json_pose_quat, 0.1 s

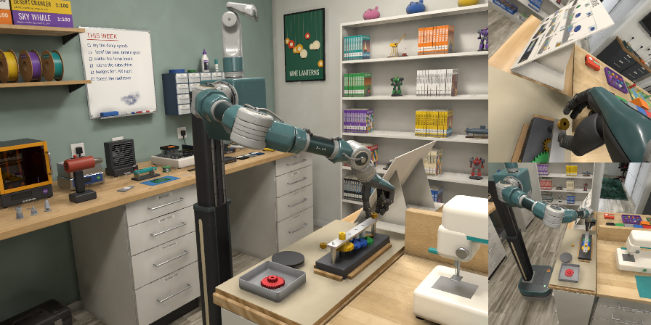R 567 17 123, -1 -1 -100, 38 92 -1, 33, tips 15 23 124, 24 70 126, 6 71 125, -10 40 66, -21 39 59. Base. Camera 990 -1192 550, -59 78 -20, 80 60 -5
{"arm": {"position": [0.567, 0.017, 0.123], "rotation": [0.003, -0.195, -0.981, 0.006], "gripper": 0.033, "thumb": [0.015, 0.023, 0.124], "index": [0.024, 0.070, 0.126], "middle": [0.006, 0.071, 0.125], "ring": [-0.010, 0.040, 0.066], "little": [-0.021, 0.039, 0.059]}, "base": [0.000, 0.000, 0.000]}

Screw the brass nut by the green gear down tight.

{"arm": {"position": [0.566, 0.018, 0.122], "rotation": [0.005, -0.044, -0.999, 0.002], "thumb": [0.015, 0.022, 0.124], "index": [0.024, 0.070, 0.125], "middle": [0.006, 0.072, 0.125]}}
